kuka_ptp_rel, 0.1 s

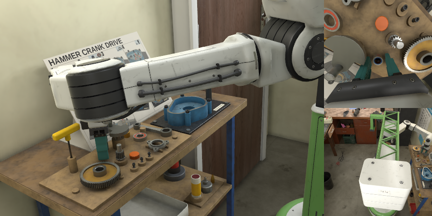R joints 26 87 101 91 -87 -79 -79, 475 -468 890, 0 0 -100, 62 79 0, 41. Torso joints 405. Base. Camera 983 283 1376, -65 -65 -38, -68 73 -7

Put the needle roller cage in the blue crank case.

GRIP(1.3)
